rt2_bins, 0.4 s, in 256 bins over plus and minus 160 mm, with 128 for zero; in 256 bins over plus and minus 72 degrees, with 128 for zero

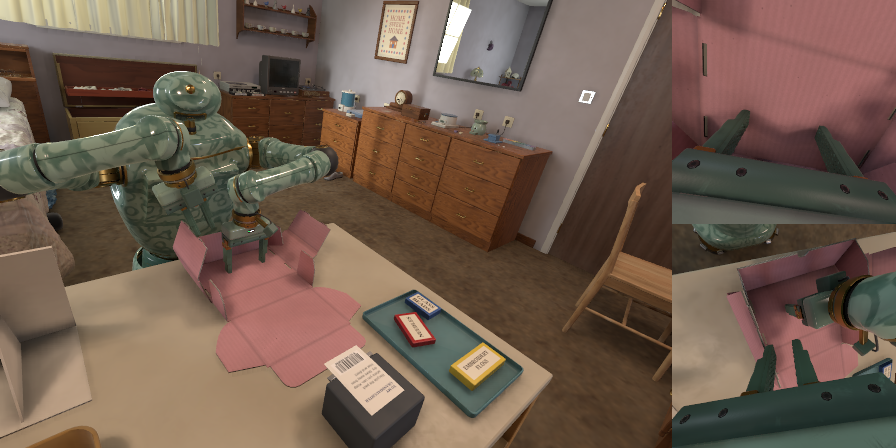R 549 -114 163, -1 32 -95, 5 95 32, 23. L 527 4 15, 0 0 -100, 1 -100 0, 86. Base. Camera 1230 -381 550, -64 63 -45, 65 75 13

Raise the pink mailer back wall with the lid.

0 143 101 126 119 139 92 93 128 128 128 128 128 128 55 128 128 128
